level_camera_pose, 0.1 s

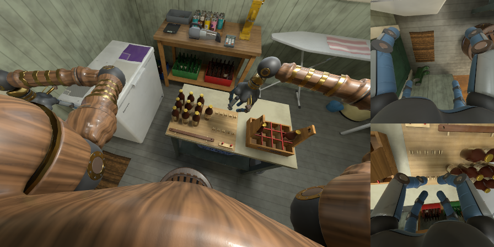R 308 627 448, -13 99 3, -49 -9 87, 42, tips 0 -31 179, 31 0 179, 0 31 179, -31 0 179. L -739 643 381, 0 100 -1, 90 0 44, 195, tips 0 110 179, 110 0 179, 0 -110 179, -110 0 179. Base. Camera 880, 0 89 46, 100 0 0
R577657362487599503451491587042t500500500i500500500m500500500r500500500 L315661345500600499590500544195t500500500i500500500m500500500r500500500 B500500500

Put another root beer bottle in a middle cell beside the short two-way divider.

R565659367492600502450495587042i501500500
